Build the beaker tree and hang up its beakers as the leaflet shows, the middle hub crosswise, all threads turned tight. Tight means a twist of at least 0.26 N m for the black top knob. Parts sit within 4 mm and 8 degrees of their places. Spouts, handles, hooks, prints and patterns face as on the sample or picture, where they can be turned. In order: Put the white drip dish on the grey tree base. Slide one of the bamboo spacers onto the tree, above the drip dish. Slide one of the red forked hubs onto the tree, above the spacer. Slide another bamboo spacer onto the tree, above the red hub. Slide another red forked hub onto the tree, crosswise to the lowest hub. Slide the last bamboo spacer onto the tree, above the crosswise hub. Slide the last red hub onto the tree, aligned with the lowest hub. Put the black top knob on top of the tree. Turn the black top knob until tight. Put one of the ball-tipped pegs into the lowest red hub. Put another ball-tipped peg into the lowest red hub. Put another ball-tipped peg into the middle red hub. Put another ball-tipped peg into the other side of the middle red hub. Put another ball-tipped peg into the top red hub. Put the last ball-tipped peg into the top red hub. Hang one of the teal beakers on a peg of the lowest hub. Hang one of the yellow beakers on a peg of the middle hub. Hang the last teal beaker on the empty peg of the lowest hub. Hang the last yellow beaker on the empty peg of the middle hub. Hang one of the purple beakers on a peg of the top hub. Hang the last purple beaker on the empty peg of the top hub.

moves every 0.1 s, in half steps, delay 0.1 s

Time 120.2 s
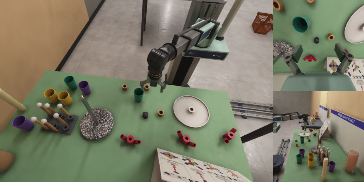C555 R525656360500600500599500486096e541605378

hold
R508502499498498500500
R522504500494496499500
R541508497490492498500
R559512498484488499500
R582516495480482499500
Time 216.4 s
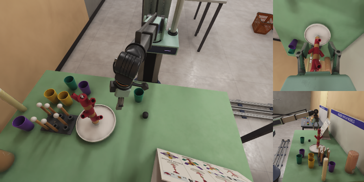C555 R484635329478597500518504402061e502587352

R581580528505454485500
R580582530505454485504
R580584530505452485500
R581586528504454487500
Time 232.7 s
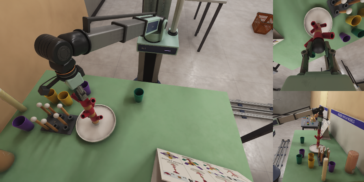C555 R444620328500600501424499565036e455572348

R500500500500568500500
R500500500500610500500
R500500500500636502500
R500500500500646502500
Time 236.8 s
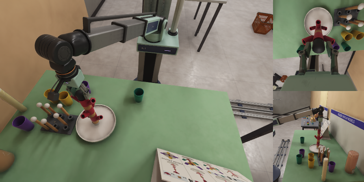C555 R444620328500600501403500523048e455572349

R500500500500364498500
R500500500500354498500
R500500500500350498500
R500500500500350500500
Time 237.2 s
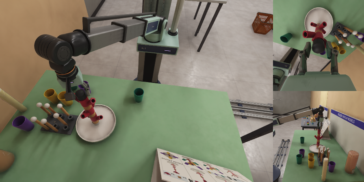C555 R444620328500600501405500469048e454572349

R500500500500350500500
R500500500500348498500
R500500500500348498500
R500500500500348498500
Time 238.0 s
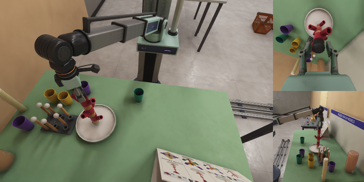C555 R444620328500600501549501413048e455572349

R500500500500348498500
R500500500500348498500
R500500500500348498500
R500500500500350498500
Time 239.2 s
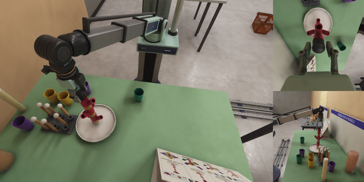C555 R444620328500600501513499599048e454572348

R500500500500350500500
R500500500500374500500
R500500500500418498500
hold
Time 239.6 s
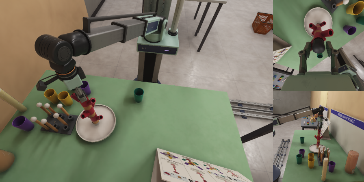C555 R444620328500600501438499578048e455572349

hold
R500500500500496500486
hold
hold
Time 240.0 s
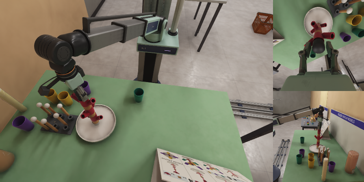C555 R444620328500600501425499566048e454572348

hold
hold
hold
R500500500500524500500
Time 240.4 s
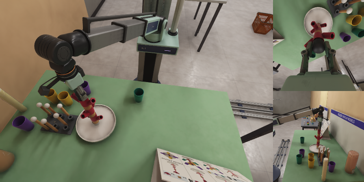C555 R444620328500600501425499566037e455572348

R500500500500568500500
R500500500500610502500
R500500500500636502500
R500500500500646502500
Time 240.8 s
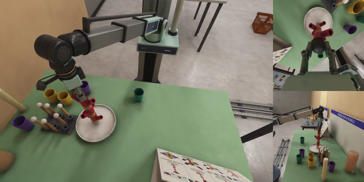C555 R444620328500600501454499589037e454572348

R500500500500650502500
R500500500500652502500
R500500500500652502500
R500500500502652502500
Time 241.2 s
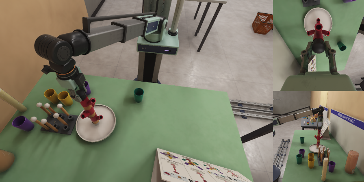C555 R444620328500600501534499594037e454572349

R500500500502652502500
R500500500500652502500
R500500500500652502500
R500500500500652502500
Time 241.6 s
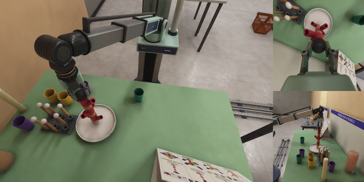C555 R444620328500600501592499538037e454572348

R500500500499652504500
R500500500501652504500
R500500500501652504500
R500500500501652504500
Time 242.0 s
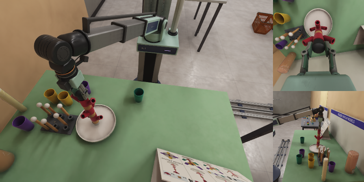C555 R444620328501600501594500467037e454572349

R500500500501650504500
R500500500502650502500
R500500500502652502500
R500500500502652502500
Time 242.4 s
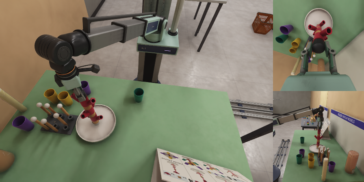C555 R444620328500600501529501404037e454572349

R500500500502652502500
R500500500502652502500
R500500500502652502500
R500500500500652502500
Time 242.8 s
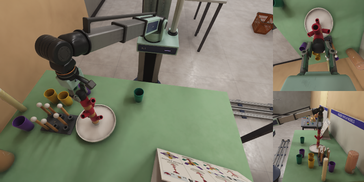C555 R444620328500600501449501414037e455572349

R500500500500652502500
R500500500500652502500
R500500500500652502500
R500500500500626502500
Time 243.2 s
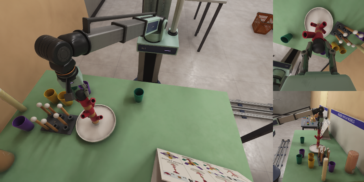C555 R444620328500600501402500480037e454572348

R500500500500582502500
hold
hold
hold
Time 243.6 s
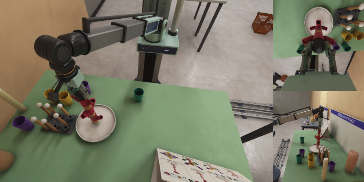C555 R444620328501600501403500524037e454572349

hold
hold
R500500500502500502511
hold
hold
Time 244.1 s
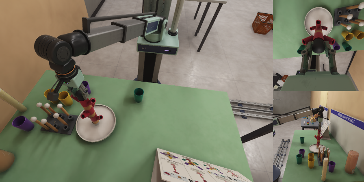C555 R444620328501600501403500526037e454572349

hold
R500500500500476500500
R500500500500432500500
R500500500500390498500
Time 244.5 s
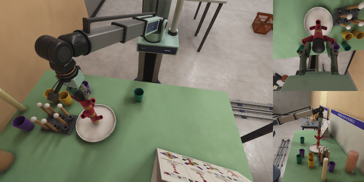C555 R444620328500600501403499524048e455572348

R500500500500364498500
R500500500500354498500
R500500500500350498500
R500500500500348498500
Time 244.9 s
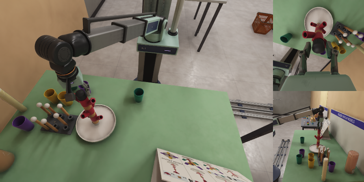C555 R444620328500600501408500460048e455572348

R500500500500348498500
R500500500500348498500
R500500500500348498500
R500500500500348498500
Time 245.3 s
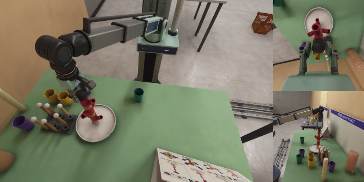C555 R444621328500600501468501405048e455572348

R500500500500350498500
R500500500500350498500
R500500500500350498500
R500500500500348498500
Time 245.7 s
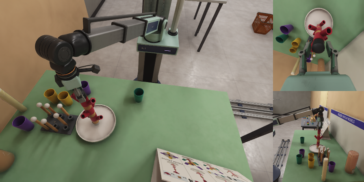C555 R444621328500600501549501413048e455572349

R500500500500348498500
R500500500500348498500
R500500500500348498500
R500500500500348498500
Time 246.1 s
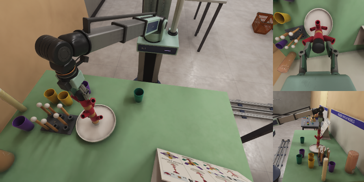C555 R444620328500600501597500477048e455572349

R500500500500348498500
R500500500500348498500
R500500500500348498500
R500500500500350498500
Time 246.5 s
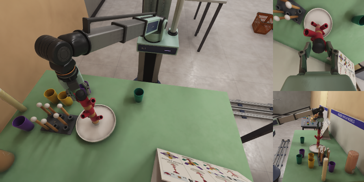C555 R444620328500600501582499557048e454572348

R500500500500350498500
R500500500500348498500
R500500500500348498500
R500500500500348498500
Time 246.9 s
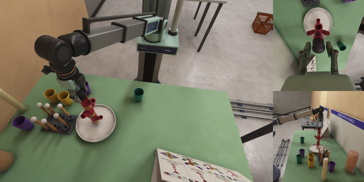C555 R444620328500600502514498599048e454572348

R500500500498348498500
R500500500498374498500
R500500500500418500500
R500500500500460500500
